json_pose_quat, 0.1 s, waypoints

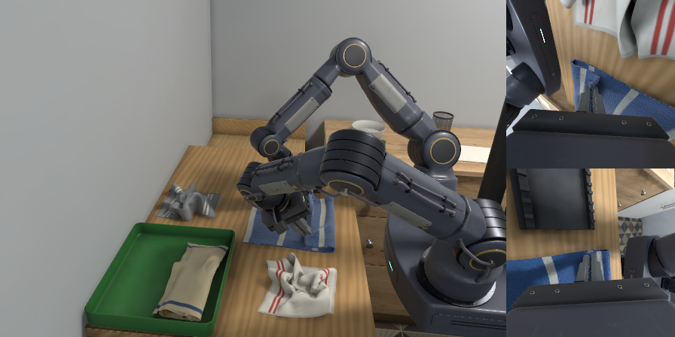R 391 -190 44, -55 -30 -78, -82 1 57, 3. L 394 20 44, -54 -34 -77, 82 -1 -57, 3. Base. Camera 418 987 706, 10 -88 -46, -99 -13 2
{"right": {"position": [0.391, -0.190, 0.044], "rotation": [0.313, 0.695, -0.637, -0.108], "gripper": 0.003}, "left": {"position": [0.394, 0.020, 0.044], "rotation": [0.092, -0.631, -0.698, 0.325], "gripper": 0.003}, "base": [0.000, 0.000, 0.000]}

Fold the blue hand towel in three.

{"right": {"position": [0.401, -0.191, 0.033], "rotation": [0.330, 0.693, -0.629, -0.123], "gripper": 0.000}, "left": {"position": [0.403, 0.021, 0.033], "rotation": [0.109, -0.624, -0.696, 0.337], "gripper": 0.002}}
